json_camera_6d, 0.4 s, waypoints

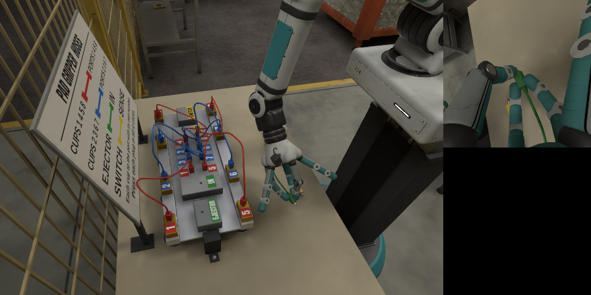R 188 125 712, 29 95 7, -31 2 95, 16, tips 0 -14 147, 108 -35 133, 12 12 148, -12 12 148, -113 -37 129. Base. Camera 668, 1 -69 -73
{"arm": {"position": [0.188, 0.125, 0.712], "rotation": [-0.905, 0.302, -0.298, -0.306, 0.022, 0.952], "gripper": 0.016, "thumb": [0.000, -0.014, 0.147], "index": [0.108, -0.035, 0.133], "middle": [0.012, 0.012, 0.148], "ring": [-0.012, 0.012, 0.148], "little": [-0.113, -0.037, 0.129]}, "base": [0.000, 0.000, 0.000]}

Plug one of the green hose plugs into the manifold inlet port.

{"arm": {"position": [0.189, 0.105, 0.705], "rotation": [-0.905, 0.306, -0.294, -0.320, -0.037, 0.947], "gripper": 0.001, "thumb": [0.000, -0.014, 0.147], "index": [0.114, -0.037, 0.127], "middle": [-0.002, 0.011, 0.142], "ring": [0.003, 0.011, 0.142], "little": [-0.113, -0.037, 0.129]}, "base": [0.000, 0.000, 0.000]}
